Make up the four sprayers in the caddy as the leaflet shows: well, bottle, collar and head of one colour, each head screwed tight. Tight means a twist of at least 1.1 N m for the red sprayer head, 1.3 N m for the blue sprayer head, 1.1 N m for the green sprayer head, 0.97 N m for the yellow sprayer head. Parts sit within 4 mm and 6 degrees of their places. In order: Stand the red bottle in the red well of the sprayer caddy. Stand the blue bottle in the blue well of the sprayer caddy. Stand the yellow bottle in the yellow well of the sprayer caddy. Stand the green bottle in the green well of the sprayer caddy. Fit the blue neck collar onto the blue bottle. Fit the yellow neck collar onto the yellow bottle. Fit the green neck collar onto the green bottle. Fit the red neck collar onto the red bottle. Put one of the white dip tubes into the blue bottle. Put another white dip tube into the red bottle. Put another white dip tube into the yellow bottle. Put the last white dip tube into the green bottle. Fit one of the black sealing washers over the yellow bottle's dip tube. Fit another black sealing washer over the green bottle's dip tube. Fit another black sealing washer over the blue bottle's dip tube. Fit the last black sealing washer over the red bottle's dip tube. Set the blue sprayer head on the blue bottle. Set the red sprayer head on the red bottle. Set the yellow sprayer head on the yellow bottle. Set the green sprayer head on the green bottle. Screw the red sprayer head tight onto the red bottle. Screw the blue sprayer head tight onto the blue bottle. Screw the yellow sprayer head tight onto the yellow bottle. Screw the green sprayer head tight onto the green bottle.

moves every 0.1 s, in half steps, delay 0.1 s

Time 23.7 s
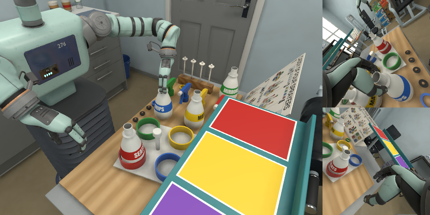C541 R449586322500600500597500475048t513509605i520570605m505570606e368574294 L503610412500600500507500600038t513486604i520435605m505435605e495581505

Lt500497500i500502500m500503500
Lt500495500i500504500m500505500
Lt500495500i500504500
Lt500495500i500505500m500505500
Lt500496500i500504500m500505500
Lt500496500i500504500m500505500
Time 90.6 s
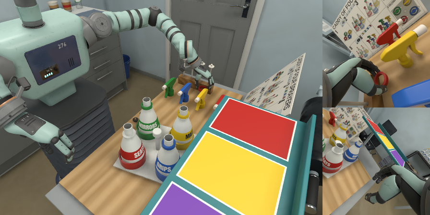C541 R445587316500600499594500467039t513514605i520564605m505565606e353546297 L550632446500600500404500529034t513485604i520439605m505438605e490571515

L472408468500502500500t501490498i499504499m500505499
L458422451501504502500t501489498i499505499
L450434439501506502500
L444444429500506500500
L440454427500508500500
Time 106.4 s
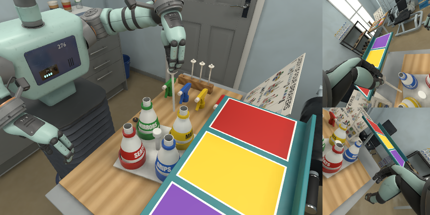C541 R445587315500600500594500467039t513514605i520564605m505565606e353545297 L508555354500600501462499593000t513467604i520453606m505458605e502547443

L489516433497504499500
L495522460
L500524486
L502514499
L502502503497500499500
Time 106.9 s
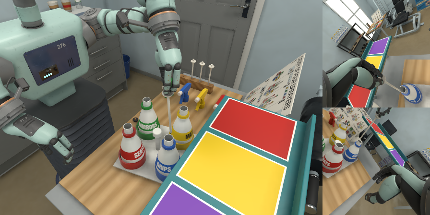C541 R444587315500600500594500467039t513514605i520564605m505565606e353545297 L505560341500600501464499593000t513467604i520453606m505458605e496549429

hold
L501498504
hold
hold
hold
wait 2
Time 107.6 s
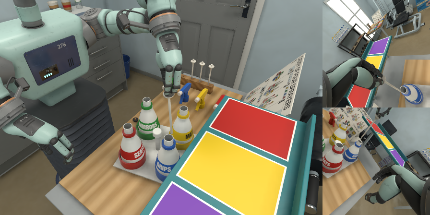C541 R444587315500600500594500467039t513514605i520564605m505565606e352545297 L506561341500600500465500593000t513467604i520453606m505458605e497549429

L500498507
hold
hold
hold
L493498500
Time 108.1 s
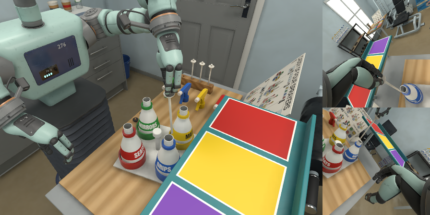C541 R444587316500600500594500467039t513514605i520564605m505565606e352545297 L506561341500600500464500593000t513467604i520453606m505458605e497549430

L488500496
L489508495
L494520499
L498542504
L503562508
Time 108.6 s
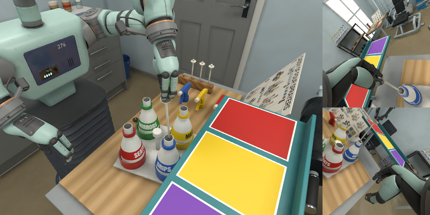C541 R444587315500600500594500467039t513514605i520564605m505565606e352545297 L504565340500600500464500593000t513467604i520453606m505458605e497551429

L506574508
L506580508
L506582508
L503578508
L503566508
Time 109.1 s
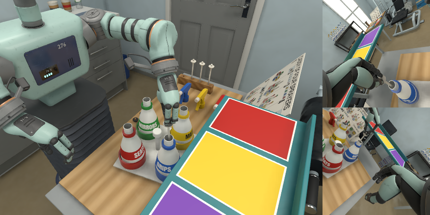C541 R445587315500600500594500467039t513514605i520564605m505565606e352545297 L506587341500600500464500593000t513467604i520453606m505458605e500564433

L502552506
L502536506
L501520504t501497499i500503499
L499508503t500499500i500501500
Lt500501500i500499500
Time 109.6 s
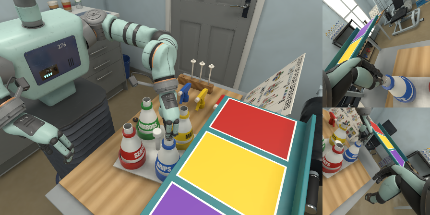C541 R444587316500600500594500467039t513514605i520564605m505565606e352545297 L506599342500600500464500593000t513467604i520453606m505458605e501573436

Lt500502500i499499500m500498500
Lt500502500i499498500m500497500
Lt500503500i500497500m500496500
Lt500506500i500495499m500491500
Lt500505500i500494499m500489500
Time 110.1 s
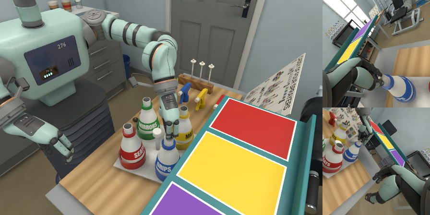C541 R444587315500600500594500467039t513514605i520564605m505565606e352545297 L506599342500600500464500593005t513470605i520450606m505455605e501573436

Li500495499m500489500
Li500499500m500496501
hold
Lm500502500
Li500501500
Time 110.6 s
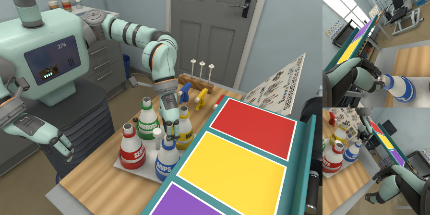C541 R444587316500600500594500467039t513514605i520564605m505565606e352545297 L506599342500600500465500593016t513474605i520446605m505445606e501573436

Lm500501500
hold
hold
hold
hold
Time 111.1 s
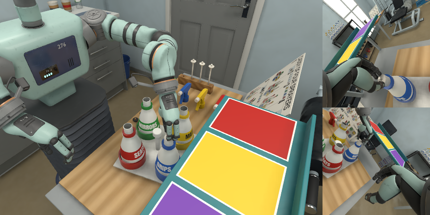C541 R444587315500600500594500467039t513514605i520564605m505565606e352545297 L506599342500600500465500593015t513474605i520447605m505447605e501573436

hold
hold
L503476515
L505456530500498500500t500501500i500499500m500499500
L513452559500488500500
L520456588500480500500
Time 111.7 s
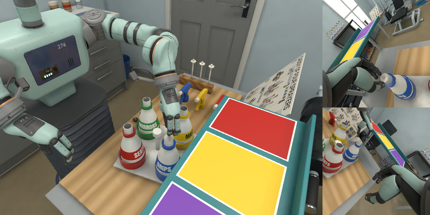C541 R445587315500600500594500467039t513514605i520564605m505565606e352545297 L507595344500600500464500593015t513475605i520447605m505447605e502571438

L525464603501474502500
L528474607501470502500
L526480608501468502500
L526484608501468502500
L526486608501468502500
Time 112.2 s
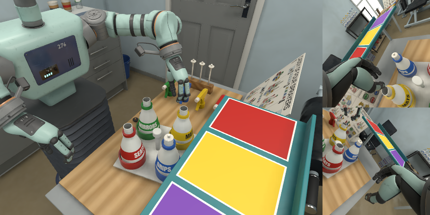C541 R445587316500600500594500467039t513514605i520564605m505565606e352546297 L514586371501600499442501581017t513475605i520446605m505446605e507564462

L526488608503468501500e491484588
L527492609503468501500
L527494609501468502500
L527496609501468502500
L527498609503468501500
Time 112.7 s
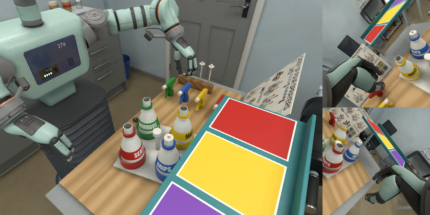C541 R445587316500600500594500467039t513514605i520564605m505565606e352545297 L521584400500600499420501560017t513475605i520446605m505446605e504558488

L526500608503468501500
L526502608501468502500
L526506608501468502500
L526508608503468501500
L526510605502468499500
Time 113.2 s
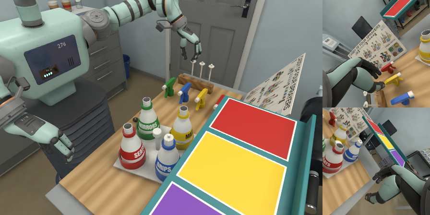C541 R445586316500600500594500467039t513514605i520564605m505565606e353545297 L529585430500600499406500534017t513475605i520446605m505446605e490550511

L526514605500468500500
L524520604500470500500
L523526600503472501500
L520536585503478501500
L515544567500486500500
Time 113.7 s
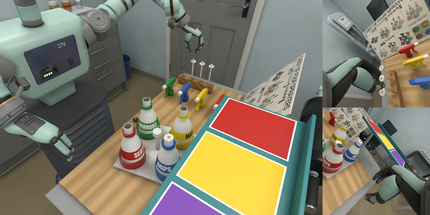C541 R445586316500600500594500467039t513514605i520564605m505565606e353545297 L536591459500600500400500505017t513475605i520446605m505446605e473538523

L508540541
L501530516502498499500
L498516504
hold
hold
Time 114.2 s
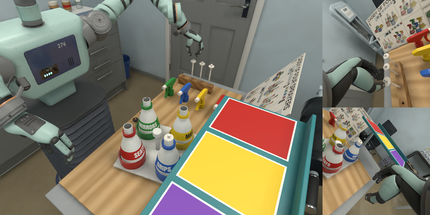C541 R445587316500600500594500467039t513514605i520564605m505565606e353545297 L539601468500600500400500499017t513475605i520446605m505446605e470536524

hold
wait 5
L496496498
hold
hold
hold
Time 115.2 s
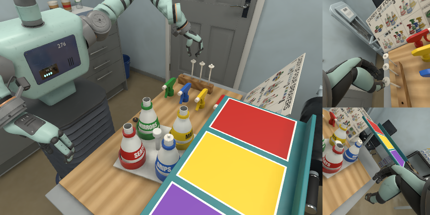C541 R445586316500600500594500467039t513514605i520564605m505565606e353545297 L538601468500600500400500499017t513475605i520446605m505446605e470536524

L497506499
L496514498
L497522499
L498524501
L498514501
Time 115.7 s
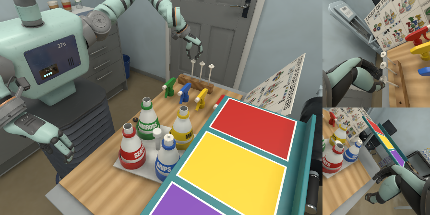C541 R445586316500600500594500467039t513514605i520564605m505565606e353545297 L538605468500600500400500499017t513475605i520446605m505446605e471537524

hold
L497498499
Lt500497500i500503500m500503500
Lt500494500i500505500m500506500
Li500505500
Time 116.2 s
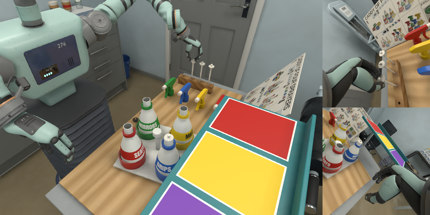C541 R445586316500600500594500467039t513514605i520564605m505565606e353545297 L538607468500600500400500499015t513474605i520447605m505447606e472538524

Lt500495500i500506500m500506500
Lt500495500i500506500m500506500
Lt500495500i500506500m500506500
Lt500495500i500506500m500505500
Lt500496499i499502499m500502499
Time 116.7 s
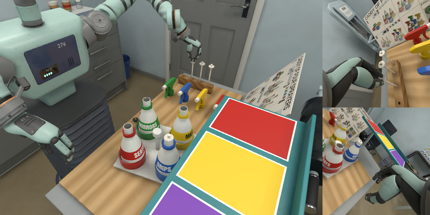C541 R445586316500600500594500467039t513514605i520564605m505565606e353545297 L538607468500600500400500499001t513468605i520454606m505455606e472538524

Lt500495498m500501498
Lt500496498
Li499502499
L498494501
L498486501
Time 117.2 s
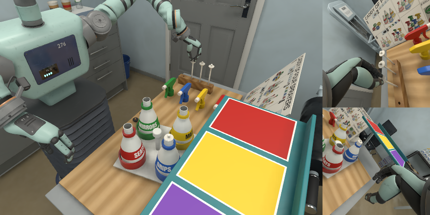C541 R445587316500600500594500467039t513514605i520564605m505565606e353545297 L538607468500600500400500499001t513467605i520454606m506455605e472538524

L497474499
L497448499
L496422498
L487408484
L478408467500502500500
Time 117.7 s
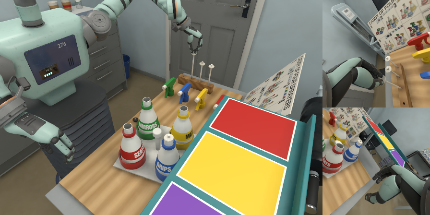C541 R445586316500600500594500467039t513514605i520564605m505565606e353545297 L538594467500600500400500499001t512468605i520454606m506455605e469535524

L468420444500506500500
L459434427500510500500
L455446417500514500500
L452452414498516501500
L451458412498514501500e577542446
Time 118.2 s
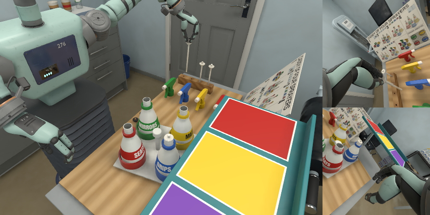C541 R445587316500600500594500467039t513514605i520564605m505565606e353545297 L528575449500600500400500507001t512468605i520454606m506455605e476540521

L449462412500514500500
L446462408500516500500
L446466408500516500500
L446468408500514500500
L447470410500514500500
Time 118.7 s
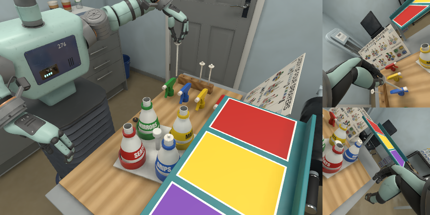C541 R445587316500600500594500467039t513514605i520564605m505565606e353545297 L514565423500600500402500521001t512468605i520454606m506455605e495546502

L447472410500516500500
L446474408498516501500
L446476408498516501500e514480402
L447478410498516501500e509486401
L447480410498516501500e500488399
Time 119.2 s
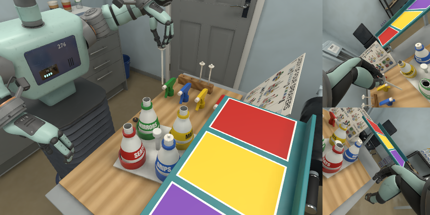C541 R445587316500600500594500467039t513514605i520564605m505565606e353546297 L500559397500600501407500536001t512468605i520454606m506455605e502538475

L446482408497516499500e493490399
L446486408497516499500e487494401
L449486409497516499500e483500406
L448492407498516501500e479512403
L447498410497514502500e475518408
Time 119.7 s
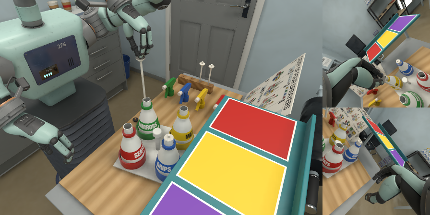C541 R444587316500600500594500467039t513514605i520564605m505565606e353545297 L486555371500600501413500549001t512468605i520454606m506455605e499534447

L454508420496512501500e474524417
L464518435497510499500
L478524459
L490524485
L497516499
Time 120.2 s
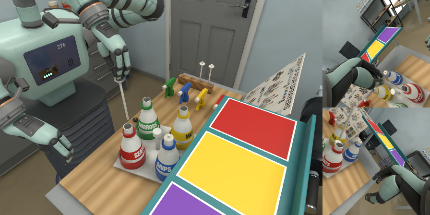C541 R444587315500600500594500467039t513514605i520564605m505565606e353546297 L475559353500600501417500556001t512468605i520454606m506455605e492538427

hold
hold
hold
hold
hold
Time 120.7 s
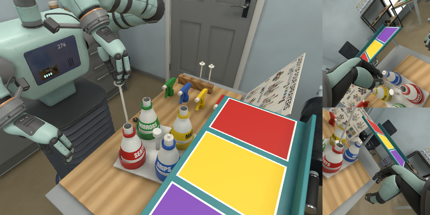C541 R444587315500600500594500467039t513514605i520564605m505565606e353546297 L475561352500600500417500556001t512468605i520454606m506455605e492540427

hold
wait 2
L501498504
L502498506
hold
hold
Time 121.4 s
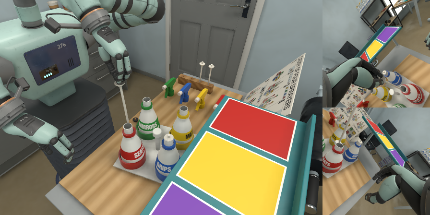C541 R444587315500600500594500467039t513514605i520564605m505565606e353546297 L476561353500600500417500556001t512468605i520454606m506455605e493540427

hold
L499504498
L497514495
L499536498
L499558503e512548497
L499572506e515564497
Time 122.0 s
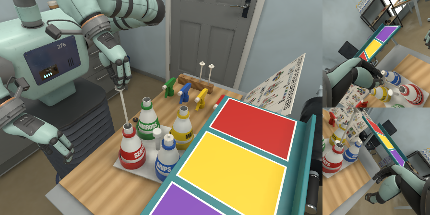C541 R444587315500600500594500467039t513514605i520564605m505565606e353546297 L475565352500600500417500556001t512468605i520454606m506455605e493543426

L500582507e514568500
L500586507e511570502
L499582506e508568502
L497572507e505560504
L499558506e502550503
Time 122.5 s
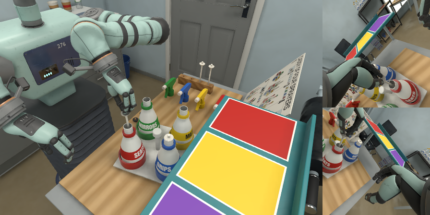C541 R445587316500600500594500467039t513514605i520564605m505565606e353545297 L476588352500600500417500556001t512468605i520454606m506455605e497560427

L499538506
L498524504t500498499i500502499m500501500
L499508503t500499500i500501500
L499500503t500501500i500499500m500499500
Lt500501500i500498500
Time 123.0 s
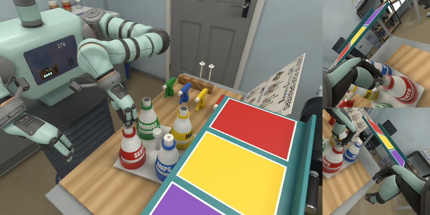C541 R444587316500600500594500467039t513514605i520564605m505565606e353545297 L476599353500600500417500556001t512468604i520454606m506455605e497568427

Lt500502500i500498500m500497500
Lt500503500i500497500m500497500
Lt500506500i500494500m500493500
Lt500505500
hold
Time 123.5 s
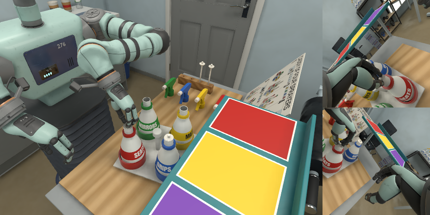C541 R444587315500600500594500467039t513514605i520564605m505565606e353545297 L475599353500600500417500556008t512471605i520450606m506451605e497568427

Li500499500
hold
hold
L505476511
L514458524i500499500m500499500
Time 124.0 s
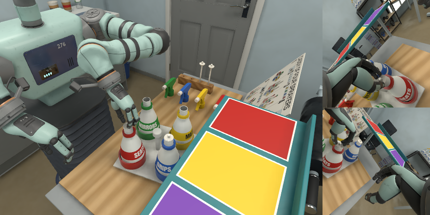C541 R444587315500600500594500467039t513514605i520564605m505565606e353545297 L476598353500600500417500556015t512475605i520447606m506447605e497568427

L532456551500496500500
L548464576500490500500e532478570
L556474588500488500500e533486586
L558482591501488502500e528492589
L559486593501486502500e521496594
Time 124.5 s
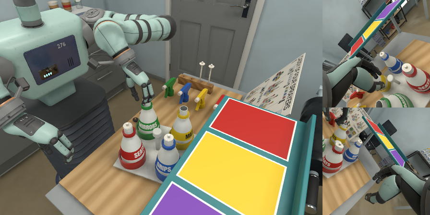C541 R445586316500600500594500467039t513514605i520564605m505565606e353545297 L487589370500600499414501551016t512475605i520446606m506446605e504561443

L561490592502486499500e514502594
L560494590502486499500
L558498591503486501500
L559498593503486501500
L559498593502486499500e487510600
